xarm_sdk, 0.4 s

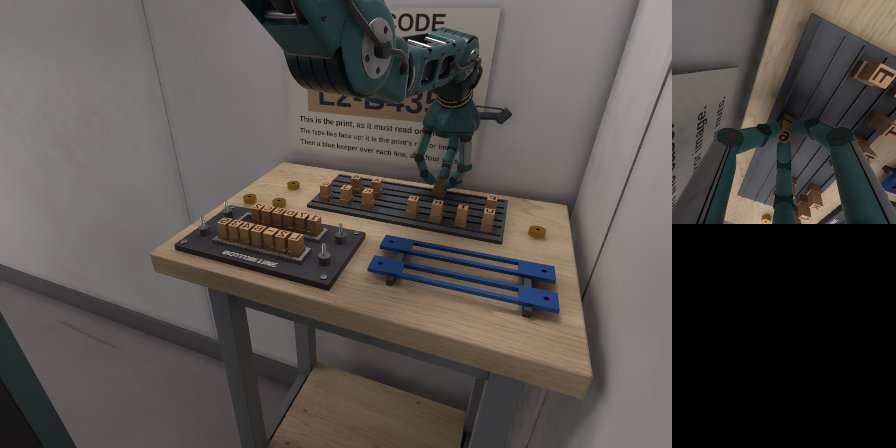R 582 291 46, 1 8 -100, -81 -59 -5, 19, tips 0 -15 153, 17 10 153, -17 10 153. Base. Camera 114 -286 354, 34 80 -50, 92 -40 -1
arm.set_servo_cartesian([582.5, 290.7, 46.3, -177.0, 3.2, -53.8])
arm.set_gripper_position(109)
arm.move_thumb(0.0, -15.0, 152.8)
arm.move_index(16.7, 9.6, 153.3)
arm.move_middle(-16.6, 9.6, 153.3)
base.move(0.0, 0.0, 0.0)

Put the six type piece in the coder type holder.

arm.set_servo_cartesian([582.6, 291.0, 45.9, -177.0, 3.2, -53.8])
arm.set_gripper_position(7)
arm.move_thumb(0.0, -7.6, 148.9)
arm.move_index(1.5, 1.6, 145.9)
arm.move_middle(-1.6, 0.8, 146.0)
